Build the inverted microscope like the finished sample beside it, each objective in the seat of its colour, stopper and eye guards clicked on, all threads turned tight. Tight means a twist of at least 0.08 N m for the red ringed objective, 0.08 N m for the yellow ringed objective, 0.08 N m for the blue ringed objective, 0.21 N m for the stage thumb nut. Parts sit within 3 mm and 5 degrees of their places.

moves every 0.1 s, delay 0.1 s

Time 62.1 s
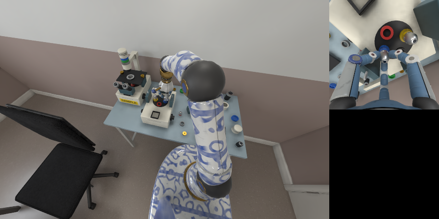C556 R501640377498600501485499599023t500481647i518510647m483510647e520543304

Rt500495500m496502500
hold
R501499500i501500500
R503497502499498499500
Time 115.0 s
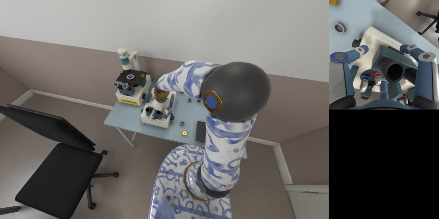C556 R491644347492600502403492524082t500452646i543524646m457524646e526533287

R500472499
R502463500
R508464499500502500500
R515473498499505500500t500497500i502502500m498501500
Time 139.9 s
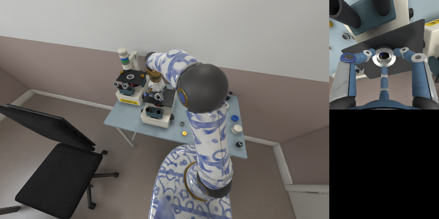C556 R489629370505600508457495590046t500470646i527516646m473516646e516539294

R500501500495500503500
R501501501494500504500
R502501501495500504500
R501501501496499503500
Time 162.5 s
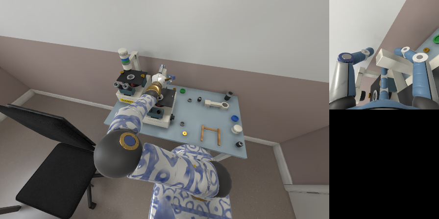C556 R497608401524515596497599485054t500465647i530518646m469518647e474560269

R502462499499501501500e499499484
R504466497497503504500e485519481
R503473497496503508500e462558486
R499483492494505513500e459573495
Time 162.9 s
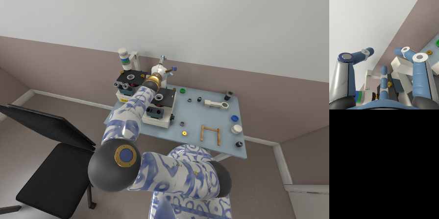C556 R498594400526518595494598482054t500465647i530518646m469518647e472562262

R501496485490508518500t500501500i499500500m501499500e477550502
R509507482486512522500t500505500i496498500m505497500e493518507
R511513482484513524500e502496509
R511516482484514525500t500504500i496497500m504498500e506487511
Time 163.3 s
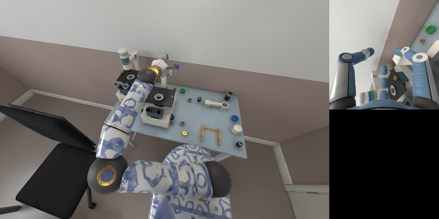C556 R500592395529538588467590471051t500467647i529517646m471517647e461583262

R511516482484514524500t500506498i492495498m508495497
R511515482483515523500t500501500i500499500m501500500
R511516482483517522500i500500501
R510516483483518520500i502501501
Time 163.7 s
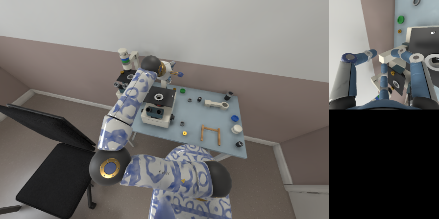C556 R504599386527567569431563465037t500473646i523513646m477513645e464576267

R510516483482519518500
R511516483482521517500
R511516483482522515500
R510516483481522514500
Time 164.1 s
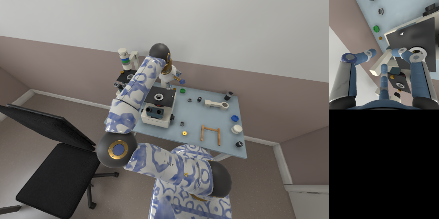C556 R508607377521588542408533478042t500471647i525514647m475515647e468571276

R510516483480523513500
R511517483482524512500
R512518482484525511500
R512519480487526509500
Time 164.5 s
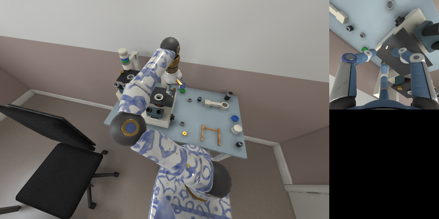C556 R512614368512599511401511506042t500471647i525514647m475515647e474569288

R512520479490527506500
R512520477494529503500e495513506
R513521475497530501500
R513522474498531499500
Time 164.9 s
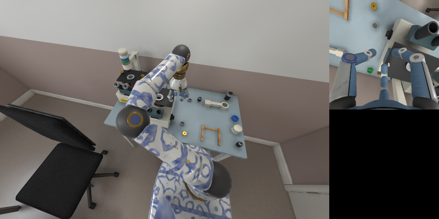C556 R517623358502600493411505546042t500471647i525514647m475515647e474571293

R513522474499532498500
R513523474499532497500
R513523473499531497500e488524497
R513522474500531497500
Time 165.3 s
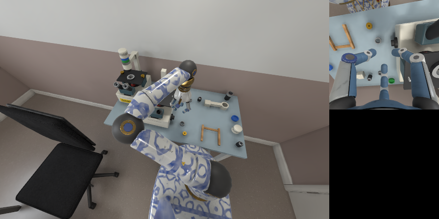C556 R524634345501600492449507585042t500471647i525514647m475515647e468582290

R513522474500532497500
R513523474499532497500
R513524475499531497500
R511526478500526497500e495526501
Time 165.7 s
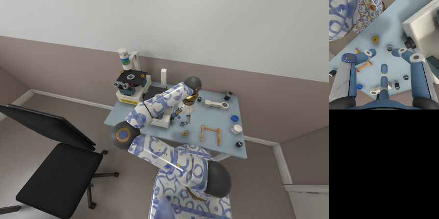C556 R529643335501600492489508599042t500471647i525514647m475515647e465589289

R509529482500521498500
R506530489499514499500
R504528494499507499500
R501520497
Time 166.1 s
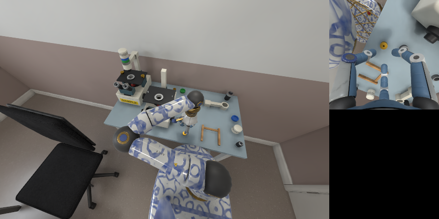C556 R532656327501600491522508597042t500471647i525514647m475515647e462599290

R500512499
R500506500501500500500
R500503501e501504501
R500501500500500500500e500505501
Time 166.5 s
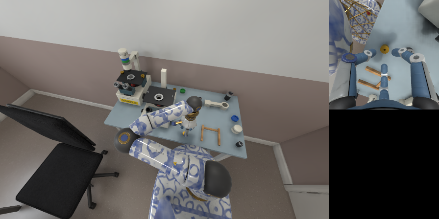C556 R533663326501600491524508597042t500471647i525514647m475515647e462603290

hold
R500500500
hold
hold
R499507499
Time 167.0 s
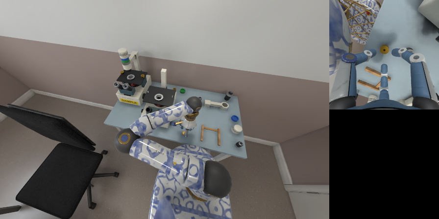C556 R533663326501600491525508597042t500471647i525514647m475515647e462604290

R499514498
R499518498
R499519499t500502500i498499500m502499500
R500515499t500506498i492496497m507495497
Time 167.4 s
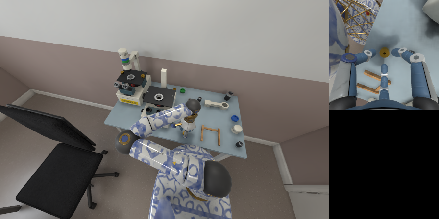C556 R532669326501600491524508597042t500471647i525514647m475515647e461606289

R500509499t500502500i499500500m501499500e499508499
R500504500
hold
hold
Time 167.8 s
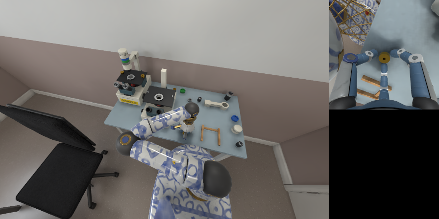C556 R532673326501600491524508597036t500474646i522513646m478513646e461609289

R500500500t500502500i498499500m502499500
Rt500505500i496498500m504498500
hold
Rt500505500i496497500m504497500
Rt500505500i496497500m504497500
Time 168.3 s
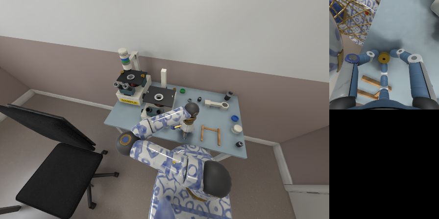C556 R532673326501600491524508597031t500477646i521512647m480512647e461609289

Rt500505500i496497500m504497500
Rt500499500i495498500m502499500
Rt500509496i489494494m512494494
Rt500518491i478487486m523487486
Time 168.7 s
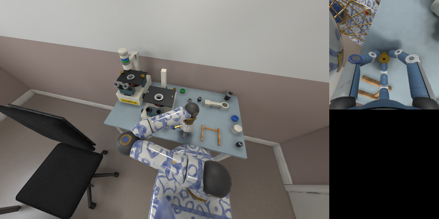C556 R532673326501600491524508597024t500480647i518510647m482510647e461609289

Rt500526485i471483477m531483477
Ri472484479m530483478
Rt500523486i472485480
Rt500523487i473485481
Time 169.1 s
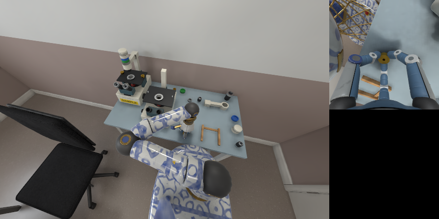C556 R532673326501600491524508597020t500483646i515508645m483509646e461609289

hold
hold
R500492500
R500482500
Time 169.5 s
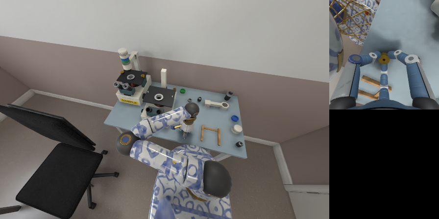C556 R532673326501600491524508597020t500483645i515509645m483510646e461609289

R500468500e502482500
R500456500t500522487m531482477e503478500
R500449500e504473499
R500447500e505472499
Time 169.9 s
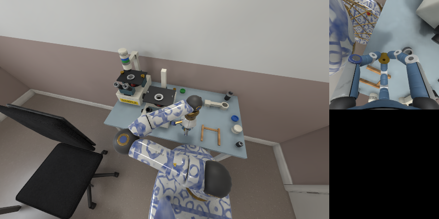C556 R532657326501600492524508597020t500483645i515508645m483510646e462602289

R497450503499498500500e505465493
R493455507499496500500e506461488
R486465513500492500500e505472488
R479475519500488501500e504476487
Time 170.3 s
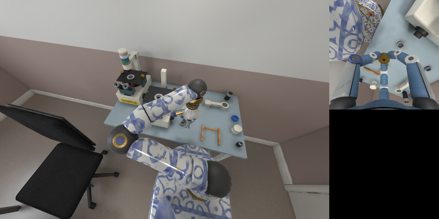C556 R530636328501600492520508598020t500483645i515508645m483509646e464587286

R472483525500484501500e505476486
R468488529501482501500e504484491
R467491531501481501500
R467492531501481501500i473486482m530481477
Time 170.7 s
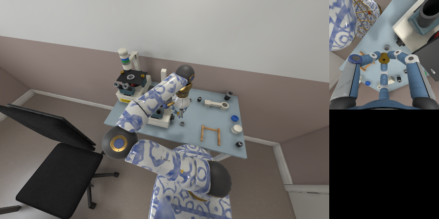C556 R516629341503600492492508599020t500483645i515508645m483509646e466578281

R467491531502481501500
R467491531502481502500
R467492531501481502500
R467492530501481501500
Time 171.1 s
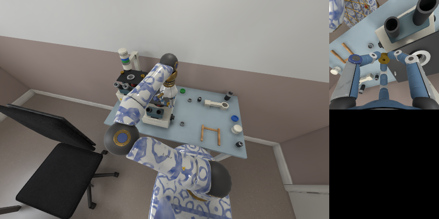C556 R503625353504600494467507594020t500483645i515509645m483509646e467576283

R467491530501481501500
R467491531501481501500
R467492531501480501500
R467492531501480501500
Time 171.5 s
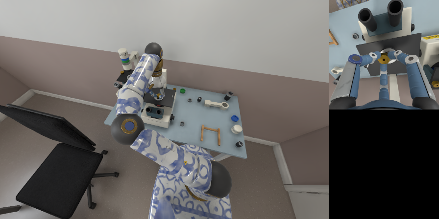C556 R488622367505600496441507581020t500483645i515509645m483509646e470575289

R468492530501482501500
R470493529501483502500t499522488i474485482m531483477
R476497523501486502500
R483502516501490501500
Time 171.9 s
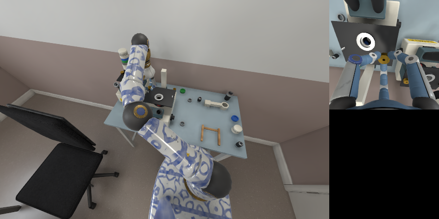C556 R474618381506600498421506561020t500483645i515509645m483509646e478576303

R491505508501494501500
R497506503
R500504501
R500503501
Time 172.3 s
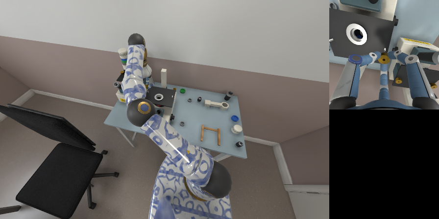C556 R471620383505600499418505556020t500483645i515509645m483509646e478577305

hold
hold
hold
R501504500
R501508499501500500500
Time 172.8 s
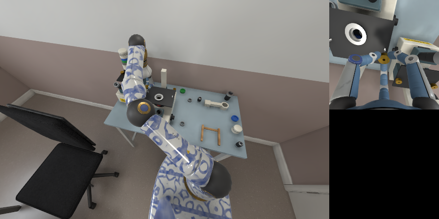C556 R471621383505600499418505556020t500483645i515509645m483509646e478578305

R500512499502500499500
R500515499503500499500t499522487m532483476
R500513499
R500508499t499522488
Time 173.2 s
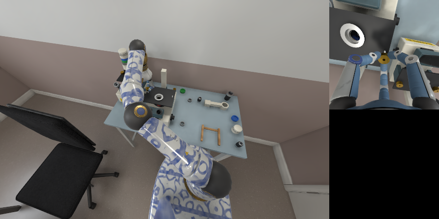C556 R471626383506600502418504556020t500483645i515509645m483509646e475580302

R500505500e497506500
R500503500
R500501500
hold
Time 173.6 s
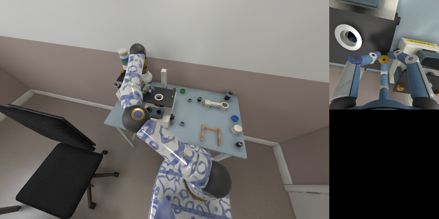C556 R471629383506600502418504557020t500483645i515509645m483509646e474582301

hold
R500501500t499522488m531482476
R500503500t499522488i474485483
R500503500t499522487m532482475
R500504500t499522488m531482476
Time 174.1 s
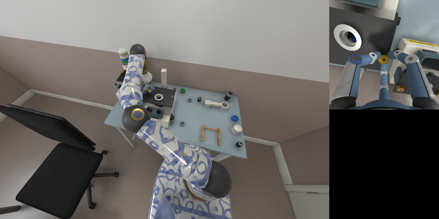C556 R471630383506600502418504557020t500483645i515509645m483509646e473582302

Rt499522488
Rt499522488
Rt499522488
Rt499522488i474486483
R500504500500501500500t499522488
R500503500500506500500t499522488
R500501500500511500500t499521488
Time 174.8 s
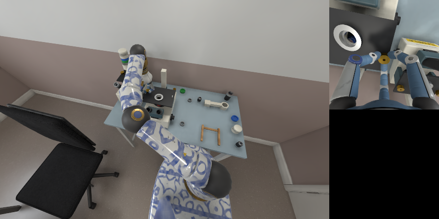C556 R471630383506600502420504560020t500483645i515509645m483510646e473582302

R500499500500509500500t499521488
R500497500t499522488
R500497500t499522488
R500497500t499522488m531481475
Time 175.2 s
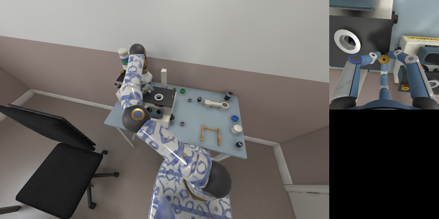C556 R471629383506600502425504566020t500483645i516509646m484510646e473582302

Rt499522488m532481475
Rt499522488
Rt499517491i479490488m525485483
R500498500t500506498i492496497m509494496
R500499500t500499500i501500500m499500500
R500500500t500499500i501500500m499501500
Rt500499499i501500499m499501499
Rt500499499i501501499m499501499
Rt500496500i504502500m497502500
Rt500494500i504503500m497502500
Rt500496501i503502501
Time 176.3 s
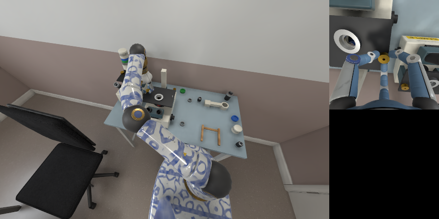C556 R471629383506600502425503566028t500479646i519510646m480511646e474582302

hold
R501500500
R506501505499498503500i501501500
R509503510498497506500t500499500
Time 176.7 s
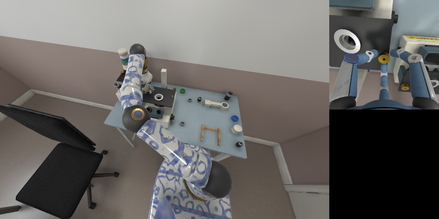C556 R472630384504600501424503565035t500475647i522512647m478513646e474582303

R502503517498498505500
R490502518
R477502499
R471500478
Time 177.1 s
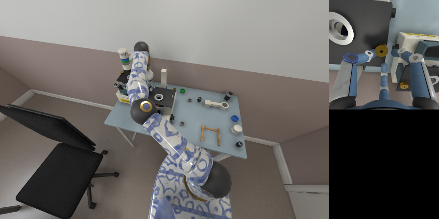C556 R470631389501600499423501564038t500472647i523513647m478513646e479583309

R486499473t500507499
R512500485t500514497
R526499502t500506498
R520499515t500501500
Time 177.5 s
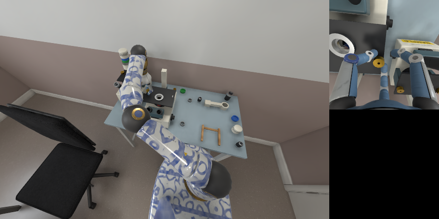C556 R470630382500600500423500563036t500475646i523513647m478514646e474581301

R505501522t500498500m500499500
R492501520
R477501499t500499500
R471500477
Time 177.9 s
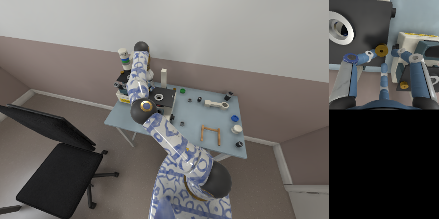C556 R469631389501600500423501564040t500469647i523513647m478513646e478583308

R486500472
R510499484t500513497
R526498503
R521499515t500501500
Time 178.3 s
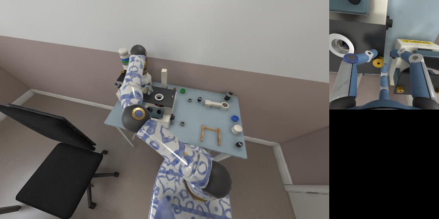C556 R470630382500600500423500563036t500475646i523513647m478513646e474581301

R505501522
R491502519t500499501
R477501498
R471500477e483502478
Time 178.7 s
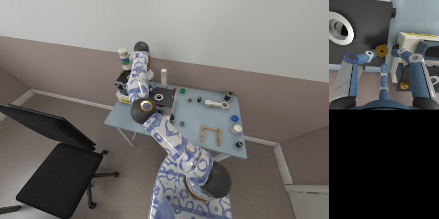C556 R470631389501600499423501564037t500473647i523513647m478513646e479582309

R486500473t500505498
R511500485t500512497
R526498503
R520498515t500501500
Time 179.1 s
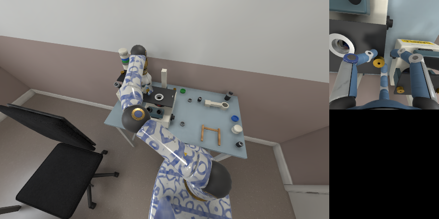C556 R470631382500600500423500563036t500474646i523513647m478514647e474581301

R505501522t500499500
R491502519
R477501498i498499500
R471500478
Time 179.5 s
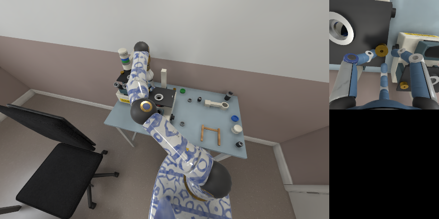C556 R470631389501600499423501564037t500473647i523513647m478513646e479583309

R486499473t500506499
R511500484t500513497
R526499502
R521499516t500501500
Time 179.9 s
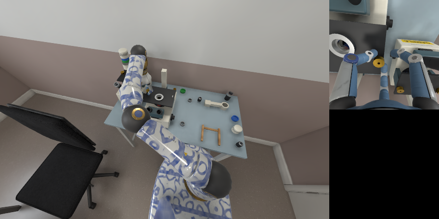C556 R471630383500600500423500563035t500475646i522513647m478514647e474580302

R505501522t500499501
R491502519
R477501499t500499500i498500499
R471500478
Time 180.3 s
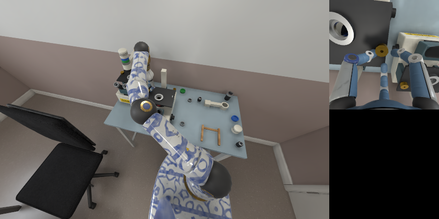C556 R470631389501600499423501564037t500473647i523513647m477513646e479582309

R486499472t500505498
R509499482t500513497
R517499493
R507499497t500501500
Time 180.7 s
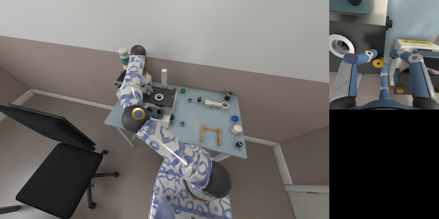C556 R469630381500600500423500563036t500475646i522513646m477515647e474580301

hold
Rm500495499
R503500501t500499500m500494499e500503502
R509500509m500493499e504505510
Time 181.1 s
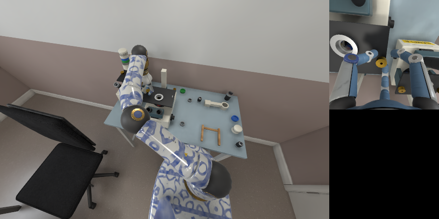C556 R470630381500600500423500563037t500475646i522513646m477517647e474580300

R514500518
R506500523
R491501519m501501500
R477502499
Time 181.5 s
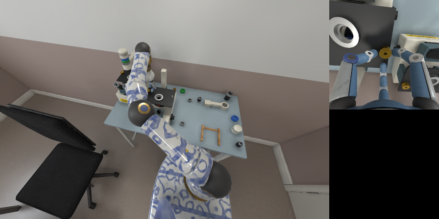C556 R472630388500600499423501564036t500474646i524513647m477510646e477582307

R471501478m500502500
R486499473
R511499484t500513497
R526499503t500506499
